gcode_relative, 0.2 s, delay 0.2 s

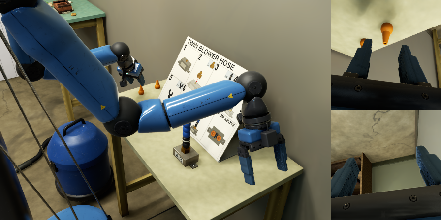R 569 -431 184, 4 -46 -89, 100 7 0, 94. L 461 324 83, 37 38 -85, -72 69 -1, 44. Camera 118 -890 779, 30 77 -56, 93 -37 -1

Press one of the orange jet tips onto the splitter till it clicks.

G4 P0
